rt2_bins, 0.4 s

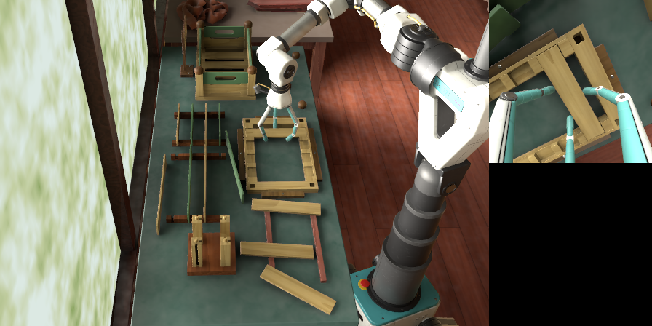R 287 -478 20, -1 -2 -100, -98 -21 2, 69, tips 0 -44 200, 31 18 201, -38 21 199. Base. Camera 949 829 1328, -27 -65 -71, -93 36 2

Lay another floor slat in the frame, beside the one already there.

0 128 128 134 128 128 128 157 128 130 128 128 128 128 130 127 128 128 128 128
